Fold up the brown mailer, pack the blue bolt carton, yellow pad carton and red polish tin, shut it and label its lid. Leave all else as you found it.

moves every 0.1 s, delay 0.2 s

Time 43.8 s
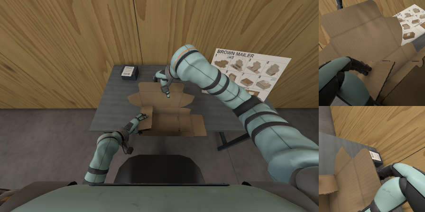C556 R501587330499600501441499581081t513490603i518589604m503590606e579579302 L477635309544585527469543415080t513505604i518410604m504410605e429620211 E500553

R500499499 L503503502491501509500t500500499e493505524
L502502501490501509500e493504525
Ri500499500 L502502501490500509500t501499500m499501501e494503526
L502502501490499510500t500502501e494502527
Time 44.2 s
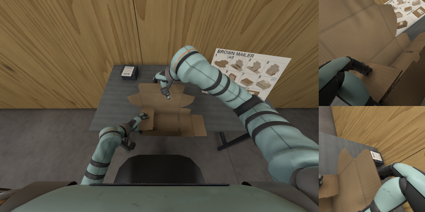C557 R501586329500600500441500581081t512489603i517591603m503590606e579579302 L478636310533593515463527411080t512506603i518413605m504410605e426622220 E500553

Ri501499501 L502502501491499509500t500503501e495502526
L501501501t500503500m499502501
Lt500503500
R500498498i500498501
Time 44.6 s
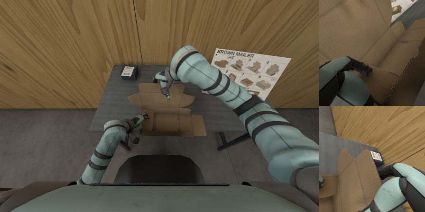C557 R501587329500600500441500581081t512489603i518591603m503590606e579579302 L478637310520598503461511408080t513508604i518413605m504411605e424623229 E500553

hold
R501494499
R502480500
R506472496500498500500 Lm499501500
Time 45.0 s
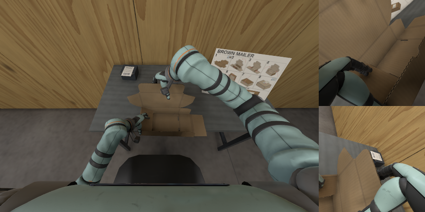C557 R501586329500600500441500581081t512489603i518589604m503590606e579578303 L478637310520598503461511408080t513511603i518412605m504411606e424623229 E500553

R515483483500492500500
R522499474500487500500e523510487
R521514476500484500500e520527479
R516526484499482500500e513537474 Lm499501500
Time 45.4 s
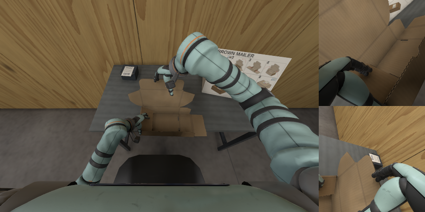C557 R505579325500600501434499575081t512490603i518589604m503590606e586575302 L478637310520598503461510408080t513511603i518412605m504411605e424623229 E500553

R510535494499482500500e505542471
R505539501500482500500e499541470
R503540502500481500500e496536471 Lt500499500
R503540503500482499500e495530473
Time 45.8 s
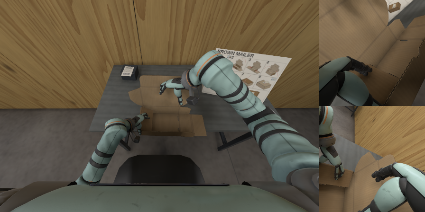C557 R511591320499600500417499555081t512490603i518589604m503590606e588592290 L477637310520598503461510408080t513511603i518412605m503410605e424623230 E500553

R504540503501482499500e495525476
R504540502501482500500e495521479
R504541502500482500500e494518482
R503541503500483500500e492515484 Lt499499500
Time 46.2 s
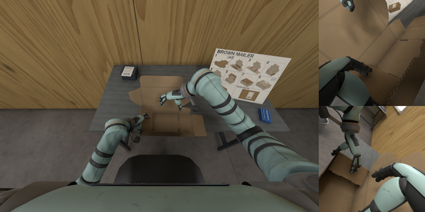C556 R513610321499600500405499530081t512490603i518589604m503590606e586604279 L478638310520598503461510408080t513510603i518412605m503410605e424623230 E500553

R502543502501488500500e491515482
R501546500501494500500e490516480
R500548499501497500500e488517479
R500546499e487515480
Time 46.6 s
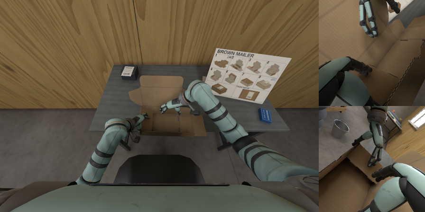C557 R514630322499600499400499509081t512490603i518589604m503590606e582611270 L478638310520598503461510408080t513510603i518412605m503410605e424623229 E500553

R500538499 Lm500502501
R500529499
R500520499 Lt500499500
R500512500 Lt500498500
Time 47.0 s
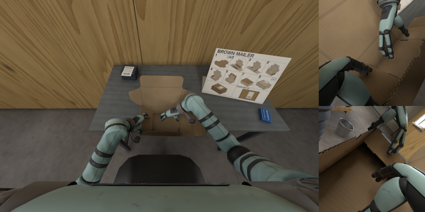C557 R514649322498600500400499507081t512490603i518589604m503590606e578616264 L478637310520598503461511408080t513510603i518412605m503410605e424623229 E500553

R501507499 Lt500498500
Lt500498500m500502500
R500506500t501500500 Lt500498500
Lt500498500m500503500
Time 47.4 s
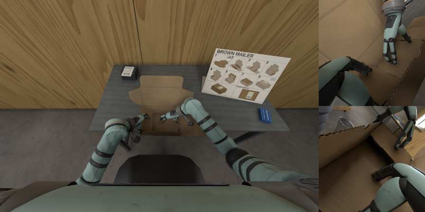C556 R514652323497600501400497507081t512489603i518589604m503590605e577616264 L478638311520598503461511408080t513508603i518412605m503410605e424623230 E500553

Rm501500501
Lm500503501
Rt501501501
Lm500503501
Rt502502501m500500502
hold
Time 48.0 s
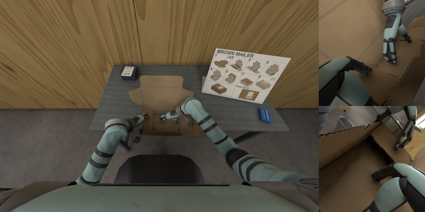C556 R514652323497600501400497507081t512489603i518589604m504590604e577616263 L478637311520598503461511408080t513507603i518412605m504410605e424623230 E500553

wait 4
Lm500503500
Rt501502501
hold
Lt500499500
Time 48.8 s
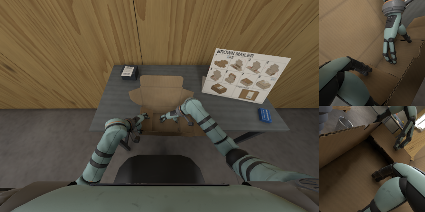C556 R514652323497600501400496507081t513489603i518589604m504590605e577616263 L478637311520598503461511408080t513507603i518412605m504410605e424623230 E500553

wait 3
Lm499502501
hold
hold
Rt502503501
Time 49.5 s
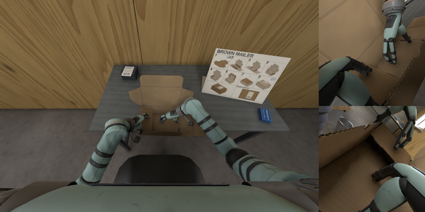C556 R514652323497600501400497507081t513489603i518589604m503590605e577616263 L478637311520598503461511408080t513507603i518412605m503411605e424623230 E500553

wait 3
Rm500500501
L500499500498501501500m500501500
L502497499494504505500
L503494498489507508500e500500531
L503493499487507510500e498498541
